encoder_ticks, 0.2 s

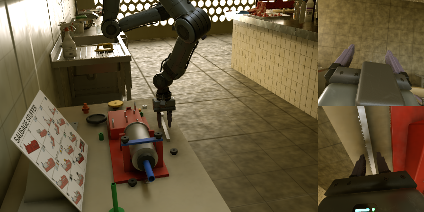R joints 38 28 -119 90 -31 -44 53, 162 -140 30, 0 0 -100, -100 7 0, 33. L joints -15 7 0 125 -2 -70 3, 466 275 347, 64 6 -77, -3 -99 -10, 94. Torso joints 725. Base. Camera -101 -1440 643, 17 91 -37, 98 -20 -4
2481,2363,700,3067,1696,1549,2656,33,1878,2123,2052,3469,2020,1249,2077,94,725,0,0,2048

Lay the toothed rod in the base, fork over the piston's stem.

2471,2352,695,3035,1717,1564,2640,33,1877,2123,2052,3469,2019,1250,2076,94,725,0,0,2048
